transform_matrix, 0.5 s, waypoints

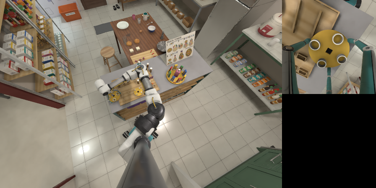R 510 -136 43, -5 -11 -99, 49 87 -12, 145, tips 0 -79 200, 68 40 200, -68 40 200. Base. Head -50 68. Camera 28 -50 1041, 24 -28 -93, -76 -65 0
matrix: -0.872 0.486 -0.054 0.510 0.489 0.866 -0.106 -0.136 -0.005 -0.119 -0.993 0.043; gripper: 0.145; thumb: 0.000 -0.079 0.200; index: 0.068 0.040 0.200; middle: -0.068 0.040 0.200
base: 0.000 0.000 0.000
head: -0.865 1.186

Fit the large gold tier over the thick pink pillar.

matrix: -0.827 0.560 -0.041 0.460 0.561 0.822 -0.093 -0.227 -0.019 -0.100 -0.995 0.114; gripper: 0.130; thumb: 0.000 -0.069 0.202; index: 0.053 0.031 0.202; middle: -0.054 0.031 0.202
head: -0.864 1.186
